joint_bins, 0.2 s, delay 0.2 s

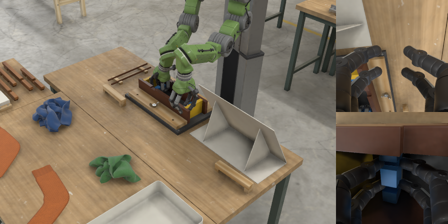R joints -43 -13 37 68 122 121 74, 374 -13 42, 10 -28 -96, -26 92 -29, 20, tips 19 -18 146, 18 18 146, -18 17 146, -18 -18 146. L joints 30 -14 72 54 121 146 -82, 444 406 220, 0 0 -100, 99 11 0, 30, tips 19 23 146, 18 -23 146, -18 -23 147, -18 23 146. Torso joints 828. Base. Camera 1127 1676 1273, -35 -72 -60, -90 43 1

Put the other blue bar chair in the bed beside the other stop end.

128 128 128 128 128 128 128 56 128 126 128 128 130 128 128 130 128 128 126 128 128 128 128 128 128 128 128 62 128 128 128 128 128 128 128 128 128 128 128 128 128 128 128 128
